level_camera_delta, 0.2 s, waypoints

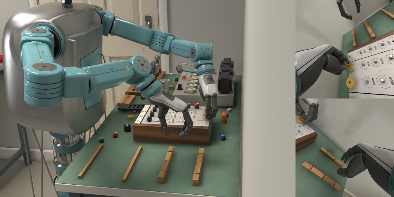R 51 514 1056, 0 100 0, 97 0 -23, 30, tips 15 24 124, 24 69 126, 6 69 125. L 182 555 1270, 2 100 -2, -21 2 98, 0, tips 8 -51 118, 25 -58 125, 5 -57 126. Base. Camera 643, -2 36 93, 100 6 0

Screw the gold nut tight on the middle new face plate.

R500499500t500500500i500501500m500500500 L499500501500500500501t509491496i497513495m500513493 B500500500
